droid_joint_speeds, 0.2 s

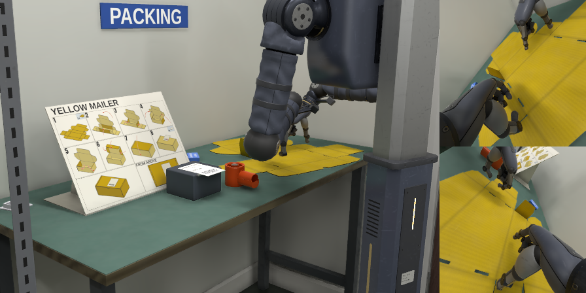R joints 33 29 -35 70 75 -72 -75, 545 -181 40, 6 0 -100, 6 100 1, 67, tips 14 -12 123, 16 98 126, 6 43 74, -10 40 67, -22 39 59. L joints 4 11 -49 111 -15 -80 45, 394 10 42, -2 0 -100, -99 11 2, 16, tips 17 -25 106, 17 -69 107, 6 -43 74, -10 -40 67, -22 -39 60. Torso joints 760. Base. Camera -1000 1033 486, 84 -48 -23, -50 -87 0

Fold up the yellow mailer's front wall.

[0.22, -0.17, 0.17, -0.60, 0.09, 0.28, -0.35, 0.26, 0.000, 0.000, 0.000, 0.001, 0.009, -0.003, 0.000, 0.000, 0.000, 0.000, 0.000, 0.000, 0.000, 0.000, 0.000, 0.33, 0.30, 0.39, -0.17, 0.82, 0.01, -0.34, 0.83, 0.000, 0.000, 0.000, 0.000, 0.000, 0.000, 0.000, 0.000, 0.000, 0.000, 0.000, 0.000, 0.000, 0.000, 0.000, 0.002, 0.000, 0.000, 0.00]
